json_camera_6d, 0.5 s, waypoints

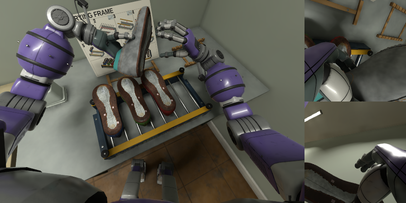R 33 -198 388, -97 -9 21, -18 -26 -95, 95, tips 15 -8 124, 21 101 125, 4 102 126, -13 102 122. L -63 -205 407, 97 13 -18, -15 -24 -96, 67, tips 14 -5 125, 21 -87 125, 4 -88 126, -13 -86 122. Base. Head 6 63. Camera 535, 0 -45 -89
{"right": {"position": [0.033, -0.198, 0.388], "rotation": [-0.143, 0.962, -0.233, -0.180, -0.256, -0.950], "gripper": 0.095, "thumb": [0.015, -0.008, 0.124], "index": [0.021, 0.101, 0.125], "middle": [0.004, 0.102, 0.126], "ring": [-0.013, 0.102, 0.122]}, "left": {"position": [-0.063, -0.205, 0.407], "rotation": [0.167, -0.963, 0.212, -0.148, -0.237, -0.960], "gripper": 0.067, "thumb": [0.014, -0.005, 0.125], "index": [0.021, -0.087, 0.125], "middle": [0.004, -0.088, 0.126], "ring": [-0.013, -0.086, 0.122]}, "base": [0.000, 0.000, 0.000], "head": [0.100, 1.099]}

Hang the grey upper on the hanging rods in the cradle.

{"right": {"position": [0.032, -0.197, 0.388], "rotation": [-0.143, 0.962, -0.232, -0.180, -0.256, -0.950], "gripper": 0.095, "thumb": [0.015, -0.008, 0.124], "index": [0.021, 0.101, 0.125], "middle": [0.004, 0.102, 0.126], "ring": [-0.013, 0.102, 0.122]}, "left": {"position": [-0.051, -0.203, 0.406], "rotation": [0.143, -0.963, 0.230, -0.181, -0.254, -0.950], "gripper": 0.053, "thumb": [0.016, -0.047, 0.117], "index": [0.020, -0.062, 0.122], "middle": [0.004, -0.072, 0.122], "ring": [-0.012, -0.079, 0.122]}, "base": [0.000, 0.000, 0.000], "head": [0.100, 1.098]}
